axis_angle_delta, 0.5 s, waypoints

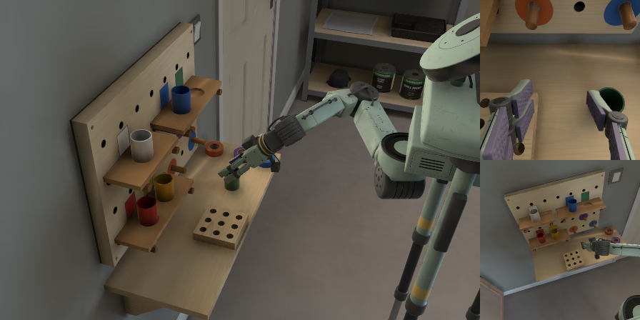R 706 -4 148, 70 0 -72, 0 -100 0, 64. Base. Camera 311 1156 1100, 24 -76 -60, -95 -31 2

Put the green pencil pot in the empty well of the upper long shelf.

position: -0.3 -9.0 -5.9; rotation: -0.06 0.99 0.08 2.2
base: 0.0 0.0 0.0
